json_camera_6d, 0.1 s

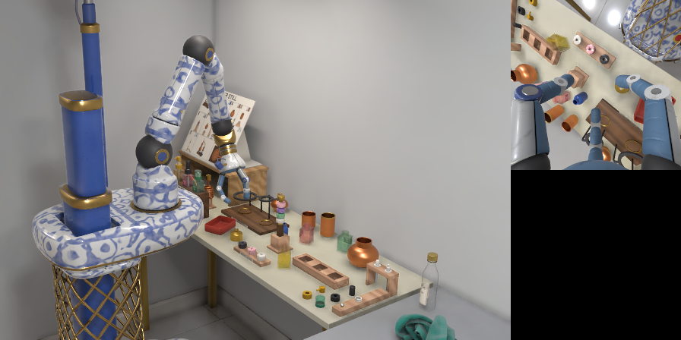R -52 91 2292, 25 97 -6, -53 18 83, 69, tips 0 -45 146, 36 21 146, -36 21 146. Base. Camera 996, 1 -95 -32
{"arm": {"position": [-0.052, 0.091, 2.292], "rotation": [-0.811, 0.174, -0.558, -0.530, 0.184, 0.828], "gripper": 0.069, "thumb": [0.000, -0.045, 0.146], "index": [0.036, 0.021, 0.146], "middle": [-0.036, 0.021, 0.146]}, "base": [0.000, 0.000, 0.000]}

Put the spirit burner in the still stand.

{"arm": {"position": [-0.056, 0.128, 2.313], "rotation": [-0.812, 0.176, -0.557, -0.514, 0.238, 0.824], "gripper": 0.070, "thumb": [0.000, -0.044, 0.147], "index": [0.038, 0.022, 0.147], "middle": [-0.038, 0.022, 0.147]}, "base": [0.000, 0.000, 0.000]}
